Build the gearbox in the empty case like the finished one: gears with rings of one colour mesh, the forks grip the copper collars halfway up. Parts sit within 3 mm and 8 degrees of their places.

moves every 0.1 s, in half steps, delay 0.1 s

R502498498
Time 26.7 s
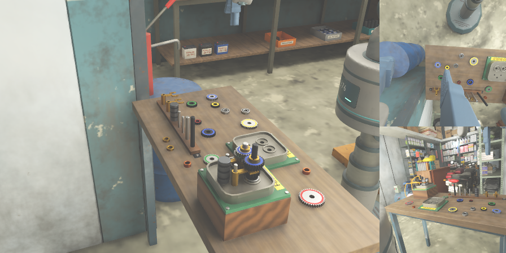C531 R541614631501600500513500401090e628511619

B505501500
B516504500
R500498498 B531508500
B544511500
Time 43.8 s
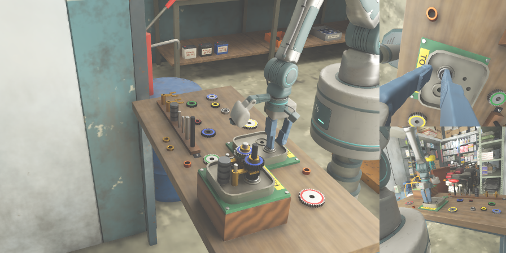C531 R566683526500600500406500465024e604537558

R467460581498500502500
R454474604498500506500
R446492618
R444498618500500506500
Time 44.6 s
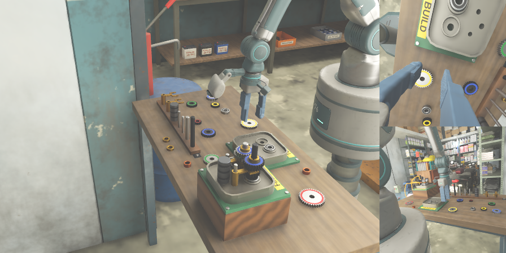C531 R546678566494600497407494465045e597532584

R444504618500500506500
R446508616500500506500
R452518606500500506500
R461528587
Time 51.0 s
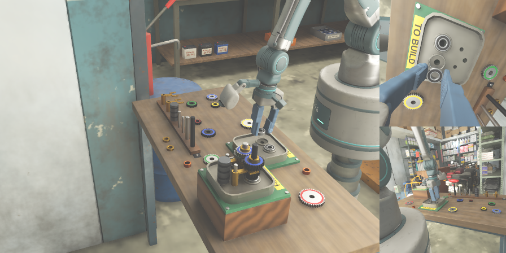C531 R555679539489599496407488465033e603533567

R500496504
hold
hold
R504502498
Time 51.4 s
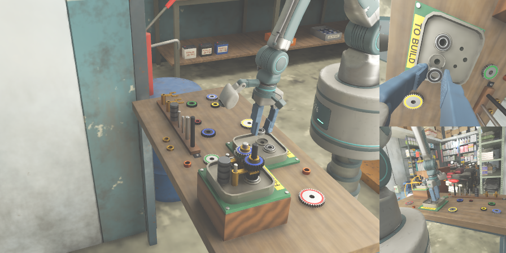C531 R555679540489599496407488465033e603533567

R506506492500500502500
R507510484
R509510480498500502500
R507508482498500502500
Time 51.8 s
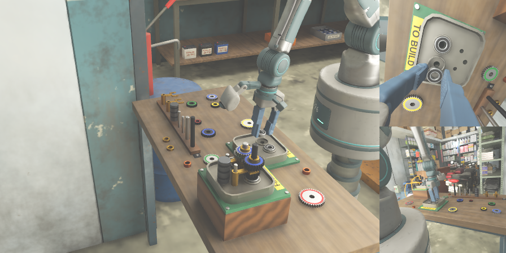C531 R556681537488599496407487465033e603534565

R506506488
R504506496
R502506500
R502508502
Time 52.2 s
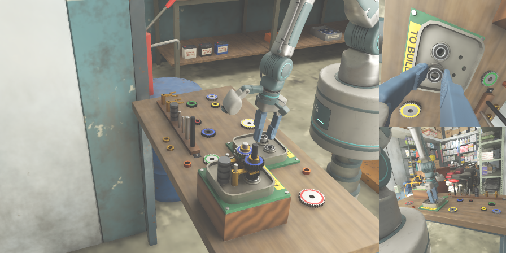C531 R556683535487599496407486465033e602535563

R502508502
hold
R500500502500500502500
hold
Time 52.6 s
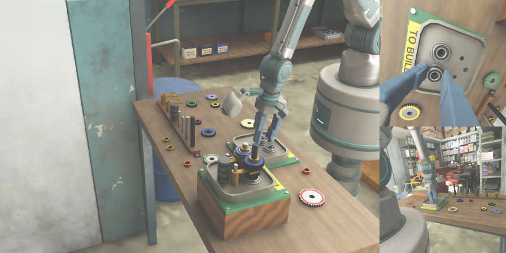C531 R557684535487599496407487465033e602536563

R500500502500500502510
R502500502500500500506
hold
hold
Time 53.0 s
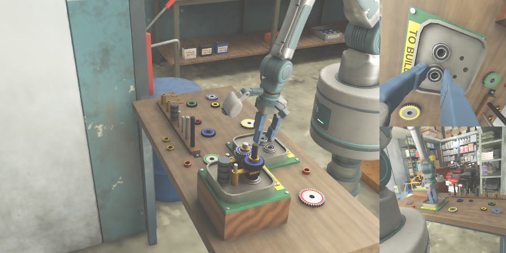C531 R556684535487599496407487465039e601536562

hold
hold
R500496502
R500494502
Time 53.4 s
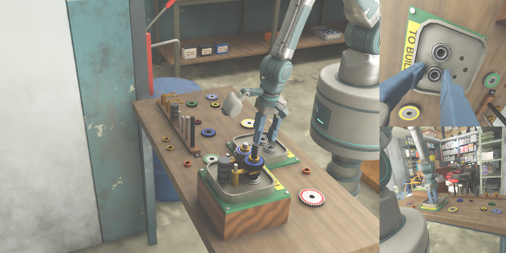C531 R556684535487599496407486465039e602536562

R500484502502500494500
R504474502503500486500
R512476506505500482500
R522488511505500482485
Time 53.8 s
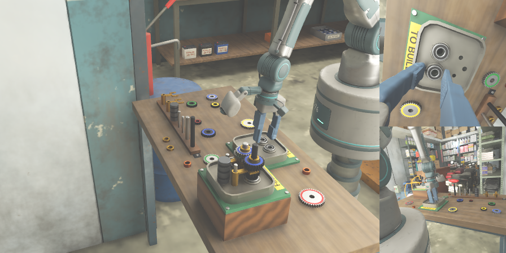C531 R557681535493600498407493465039e602535564

R529498515
R526502513500500496500
R518508509
R506514504
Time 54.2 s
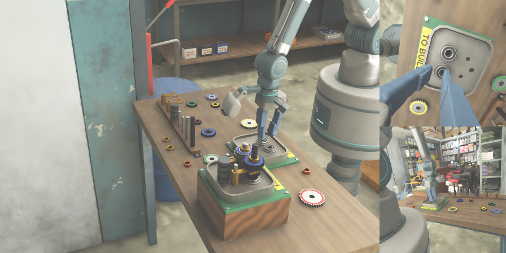C531 R562681537500600500407500464024e602535564

R500516502
R500516502
R502518500
R502524500
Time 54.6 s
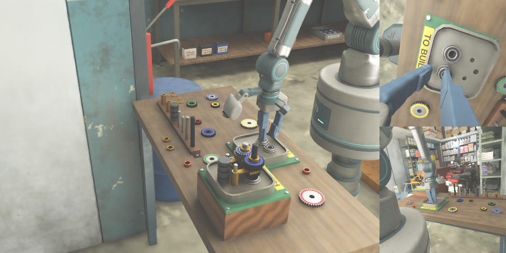C531 R562683538500600500407499464024e601536563

R502528500
R502532500
hold
hold
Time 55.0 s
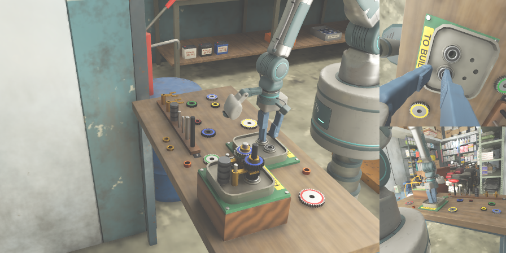C531 R562683538499600499407499464024e601536563

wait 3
R502518500
R498504502
R481482515
R457464534500500502513
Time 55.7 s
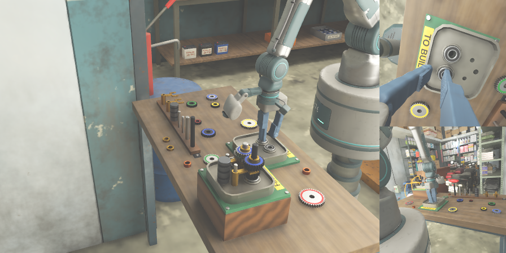C531 R559682539500600500407500464024e601536564

R430462557498500504500
R411476573498500506500
R397492580498500508500
R393498580498500510500
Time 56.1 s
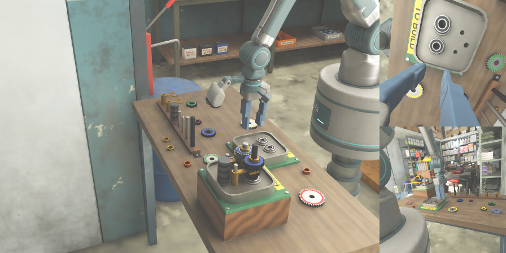C531 R543678551497600498407497465037e596536574

R393500580496500510500
R395500580496500510500
R395502580498500512500
R397508578498500512500
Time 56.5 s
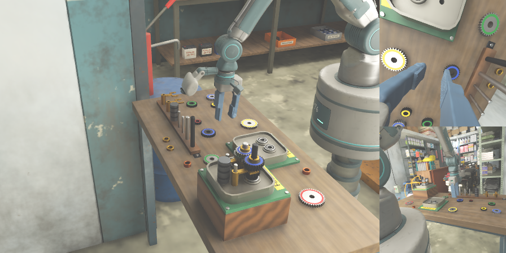C531 R520678566491599496407490465037e587541583

R407518571
R420528561500500506500
R447530538500500506500
R475528519
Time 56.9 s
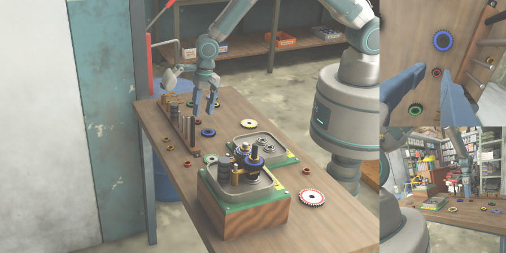C531 R503685578487599494407486465037e577551590

R494516504
hold
hold
hold
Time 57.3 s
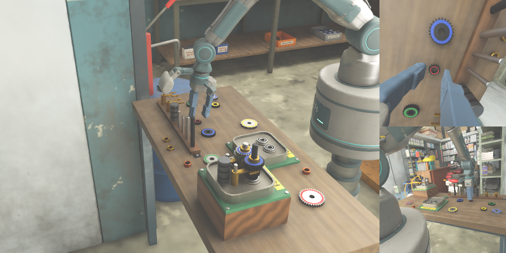C531 R503686578486599495408485465037e576552590

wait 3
R502498498
hold
hold
R502496500
hold
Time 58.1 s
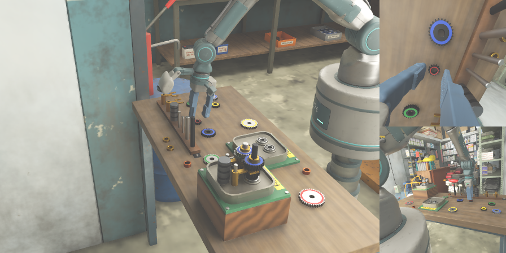C531 R503686578486599495408485465037e576552590

R504498500
R504510502
R506520504
R506528504
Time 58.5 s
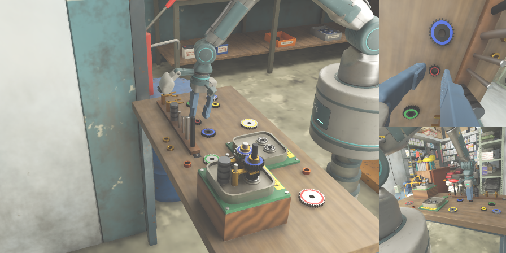C531 R503689578486599495408485465037e575553590

R506528502500502500493
R504522502
R502512500
hold
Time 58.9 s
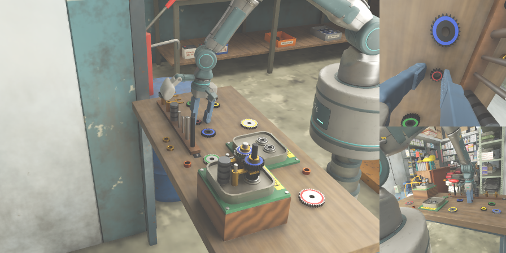C531 R504693579486599495407486465030e574556590

R502502500
hold
R502502500500500502486
hold
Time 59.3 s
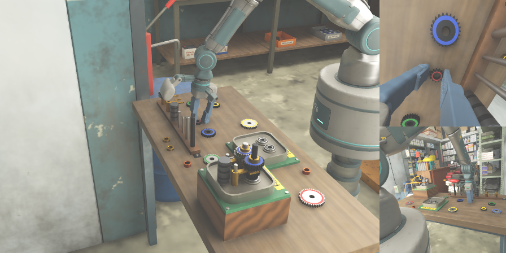C531 R504693579487599495407486465023e574556590

hold
hold
hold
R500500500500500500490
hold
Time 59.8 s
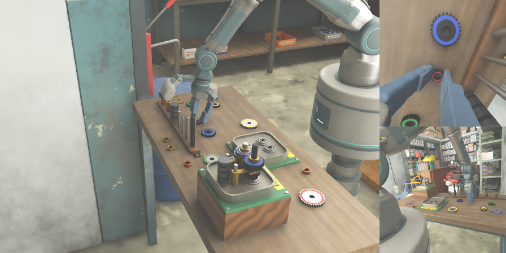C531 R504693579486599495407485465023e574556590

R502500500
hold
R504494500
R504480500
R514460487
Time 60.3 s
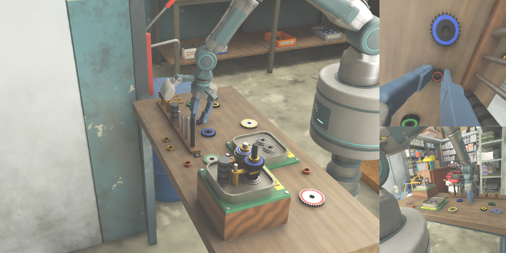C531 R504693579486599495407485465023e574555590

R535442469
R560440446
R579452427
R593470415
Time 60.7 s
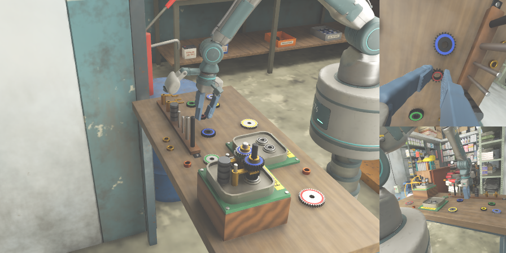C531 R512682571486599495407485465023e584544585

R599484408
R599488408
R599490410
R599490410498498498500
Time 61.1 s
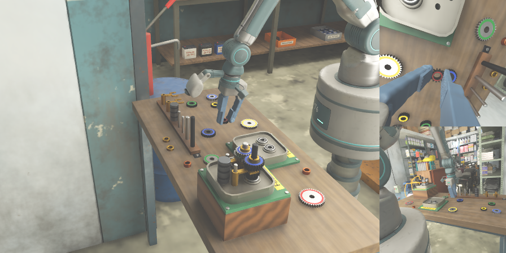C531 R532679554485599496407485465023e594537575

R599490410
R593490415
R587494421
R570500437
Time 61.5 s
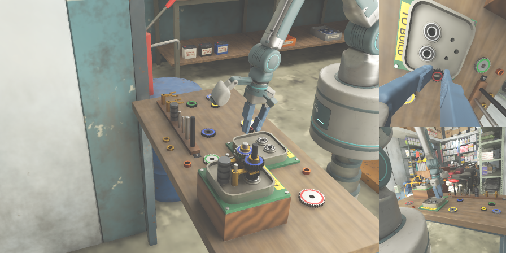C531 R552677536486599495408485465023e605532565

R549506458
R525504479
R510502494
hold
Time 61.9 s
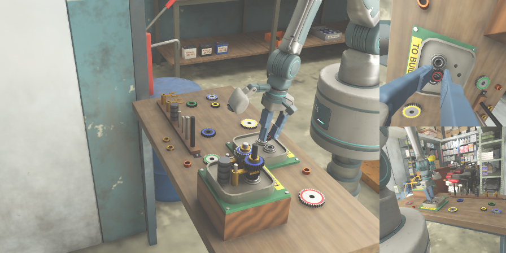C531 R560678528486599495408485465023e607532561

hold
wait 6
R502496504
hold
hold
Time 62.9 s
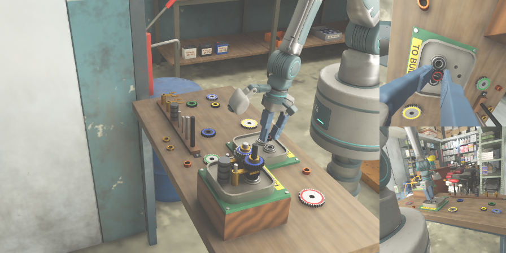C531 R560679529486599495408485465023e607532562

hold
R502502498
R504506492
R505510486500500502500
R507510484
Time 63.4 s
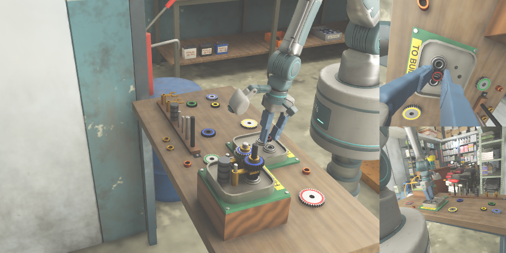C531 R561680528486599495408485465023e607534560

R507508486498500502500
R506506490
R504506494
R502506498
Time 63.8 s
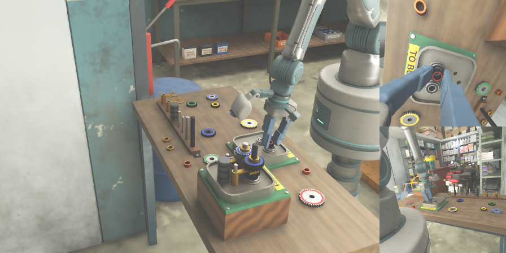C531 R562682525485599494408484465023e607535558

R502504502
R502502502
hold
hold
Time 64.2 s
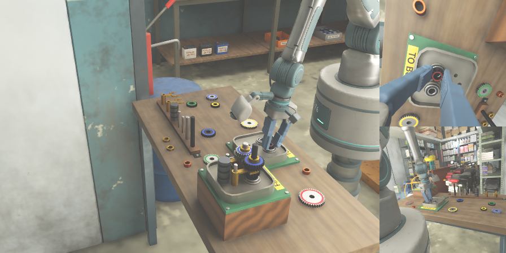C531 R562683524485599495408484465023e606536557

hold
R502500502500500502510
R502500502500500502507
hold
hold
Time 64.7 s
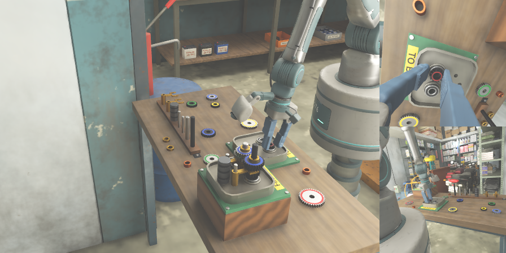C531 R562683524484599495408484465032e606536557

hold
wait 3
R500496502
R498492500
R498480500
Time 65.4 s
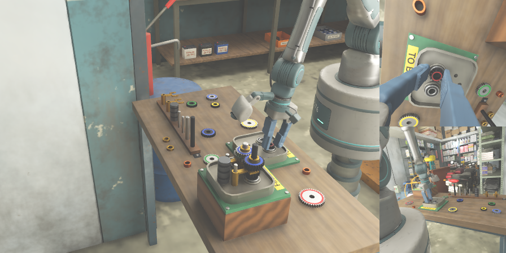C531 R561683524484599495408484465030e606535557

R500462502
R500430504
R492404504500500500493
R472386507500500498500
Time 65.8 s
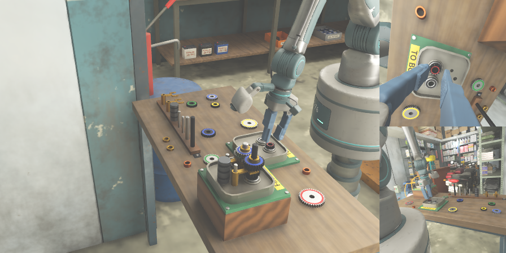C531 R561671524484599495408483465030e613529563

R448390512502500494500
R413422519504500492500
R385462524504500490500
R371492527504500490500
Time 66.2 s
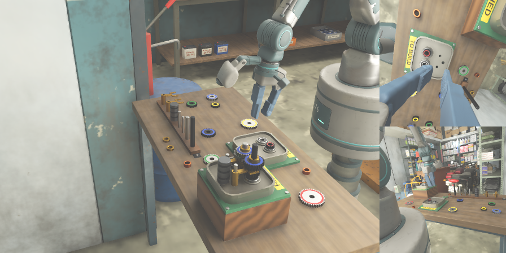C531 R541654527491600497407490465023e610527569

R369498529504500490500
R371498529504500492500
R371498529504500492500
R379500526502502494500
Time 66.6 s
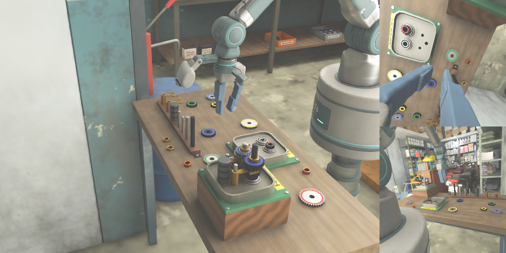C531 R517655531498600499407498464023e592541568

R393502522502502496500
R425506517
R456510510
R482506507
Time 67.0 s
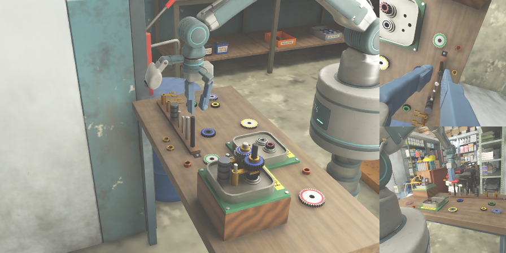C531 R500656534501600500406501465023e581553568

hold
R502498502
hold
hold
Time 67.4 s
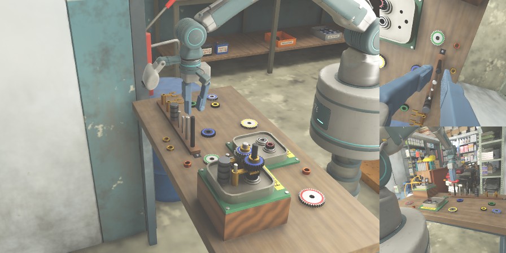C531 R500657534500600500406500465023e581554568

hold
R502510504
R504524506
R504534506
R504534504
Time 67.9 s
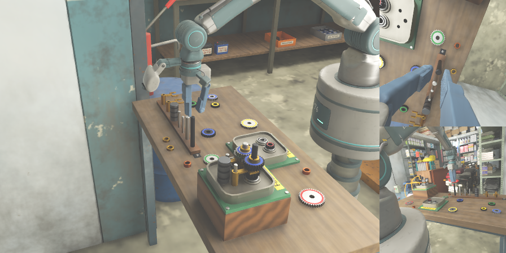C531 R500660535500600500406500465023e580555568

R504536504
R504536504
R502526502
R502514502
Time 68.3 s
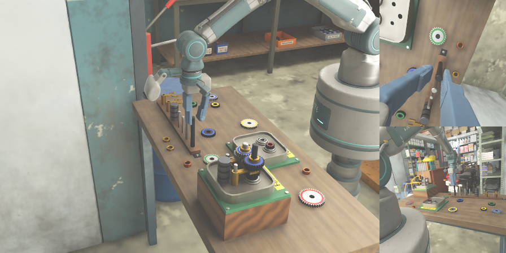C531 R500668535500600500406500465023e578558567

hold
hold
hold
R502496502500498500477
hold
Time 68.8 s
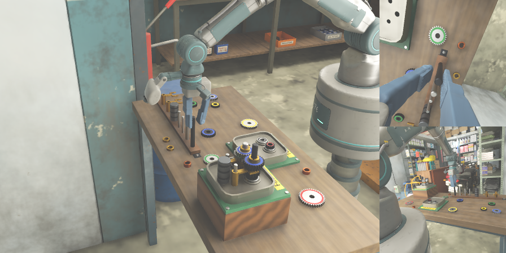C531 R500669535500600500406500465023e578558567

R502498502500500500500
hold
hold
hold
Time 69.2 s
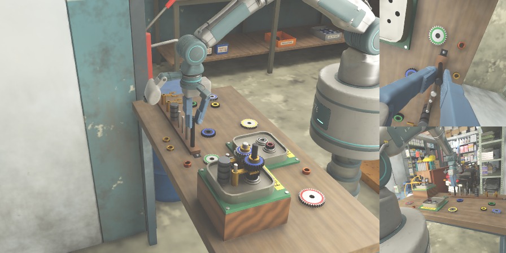C531 R500669535500600500406500465014e578559567

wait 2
R502486502
R504474502
R508454500
R518442499
R550436494
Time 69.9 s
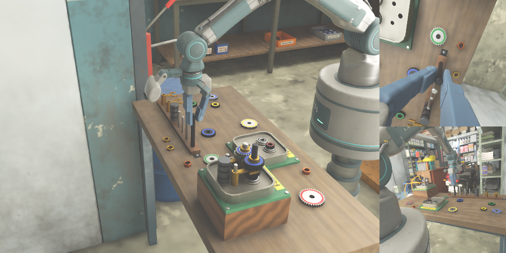C531 R502662535500600500406500465014e581554568

R584442489
R609454484
R621468484
R623482483
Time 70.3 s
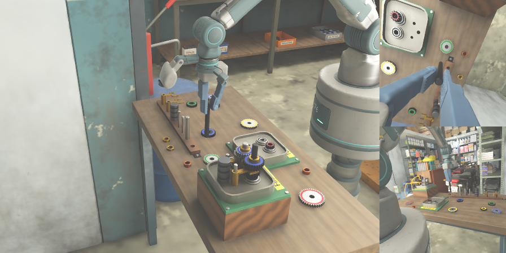C531 R518654533499600500406499465014e595538569

R625486483
R625488483
R623490483
R614492486
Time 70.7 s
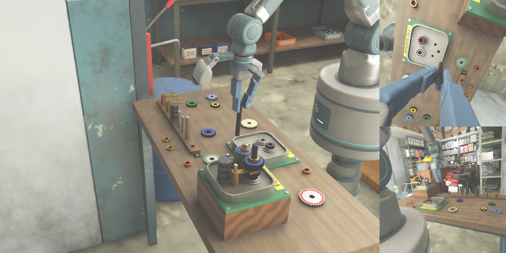C531 R543652530499600500406499465014e610527570

R600496488
R572500491
R544504494
R518502497
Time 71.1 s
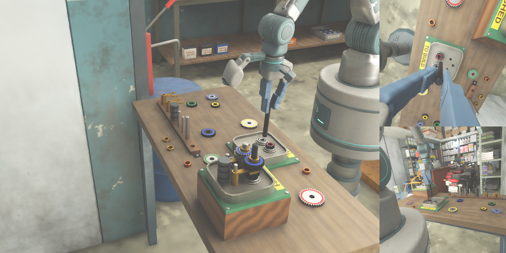C531 R561652527499600500406499465014e618523570

hold
hold
hold
hold
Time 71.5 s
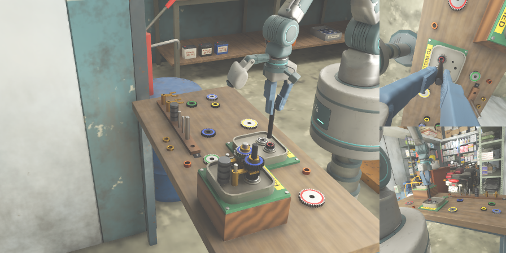C531 R562652527500600500406500465014e618523570

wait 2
R504504498
R506510494
R508514492
R508512492498500500500
R506510496
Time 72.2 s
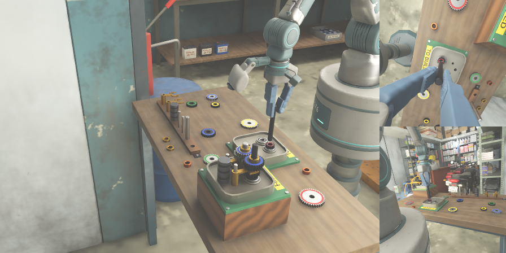C531 R563655526500600500407500465014e617524568

R504506500
R502506502
R502508502
R500512502
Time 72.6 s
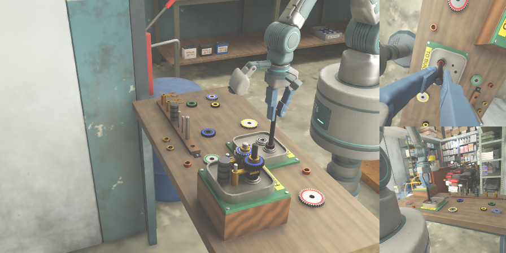C531 R564657525500600499406500465014e616525567

R500516502
R502518502
R502516502
R502516504
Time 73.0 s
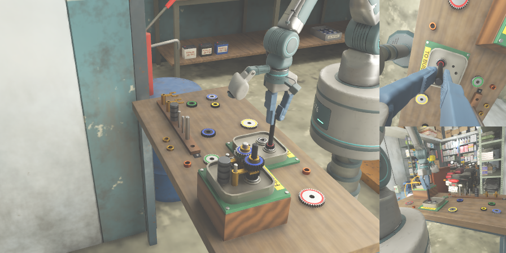C531 R563661525499600499406499465014e614527566

R502516504
R502516502
R502514502
R502510502
